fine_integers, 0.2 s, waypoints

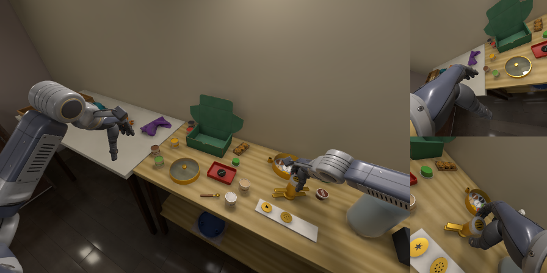R 557 -303 838, -1 0 -100, 98 -18 -1, 56, tips 15 11 125, 24 82 125, 6 82 125, -10 40 66, -21 39 59. L 517 307 1016, 0 0 -100, -100 0 0, 96, tips 15 12 123, 21 -106 124, 4 -106 125, -13 -107 122, -28 -104 102. Base. Camera 118 7 1387, 78 7 -63, 9 -100 0
55720,-30329,83835,-24058,-20078,117,5614,1486,1106,12453,2401,8207,12526,646,8233,12490,-968,4010,6593,-2089,3938,5927,51652,30655,101613,22197,-22199,-18,9600,1508,1202,12308,2108,-10567,12423,399,-10620,12530,-1252,-10689,12154,-2812,-10438,10222,0,0,0

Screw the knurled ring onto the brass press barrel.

55893,-30412,83936,-20856,-23416,-2,5587,1456,1076,12454,2397,8197,12524,597,8325,12496,-974,4037,6601,-2112,3958,5855,51702,30671,101615,22200,-22198,-6,9600,1508,1202,12308,2108,-10567,12423,400,-10620,12530,-1252,-10689,12154,-2812,-10437,10222,0,7,1
